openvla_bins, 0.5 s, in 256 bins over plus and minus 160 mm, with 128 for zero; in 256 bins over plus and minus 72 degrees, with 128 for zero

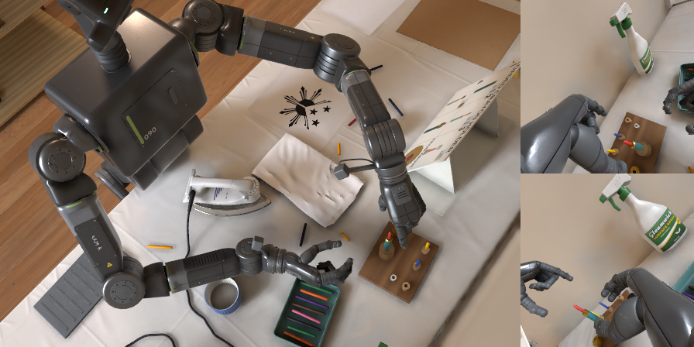R 193 190 1196, 89 -44 10, 43 76 -49, 35, tips 15 22 124, 24 72 125, 6 72 125, -10 40 66, -22 39 60. L 296 115 1126, 14 48 86, -34 -79 50, 56, tips 15 2 124, 15 -95 126, 6 -44 75, -10 -40 66, -21 -39 60. Base. Camera 1270, -14 -49 -86

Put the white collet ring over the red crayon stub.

128 128 128 128 128 128 94 128 128 128 128 128 128 128 128 128 128 128 128 128 128 128 135 159 125 122 99 70 71 128 114 128 128 142 128 128 128 128 128 128 128 128 128 128 128 128 128
